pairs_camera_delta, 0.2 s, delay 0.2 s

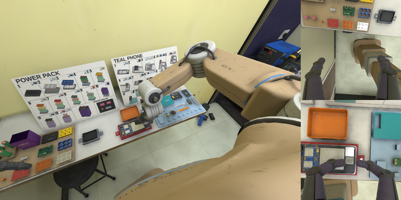R -25 117 666, -13 36 92, 92 -29 25, 23, tips 0 -20 130, 0 20 131. L -423 220 314, 0 65 76, 86 -39 33, 126, tips 0 75 146, 0 -74 147. Base. Head -30 50. Camera 618, 0 -64 -77

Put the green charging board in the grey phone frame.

R: position x=+75 y=-33 z=+10 rotation rx=+0.0 ry=+0.1 rz=+0.0 grip=+1 thumb thumb_x=+0 thumb_y=+0 thumb_z=+0 index index_x=+0 index_y=+1 index_z=+0 | L: position x=+0 y=+0 z=+0 | base forward=+0 left=+0 turn_left=+0.0
